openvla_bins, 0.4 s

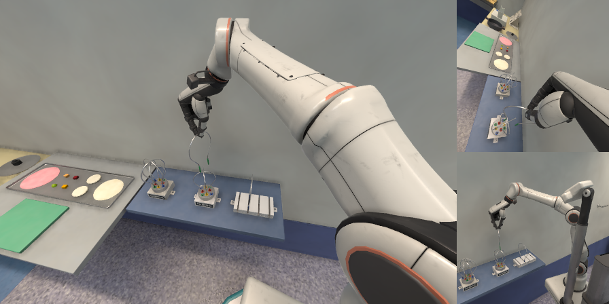R -106 -73 547, 1 78 63, -78 -39 49, 0, tips 22 57 176, 24 77 179, 9 64 89, -14 61 80, -31 60 72. Base. Camera 691, 0 -78 -63

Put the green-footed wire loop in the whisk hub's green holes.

126 133 132 128 128 128 0 128 128 128 128 128 128 128 128 128 128 128 128 128 128 128 128 128 128
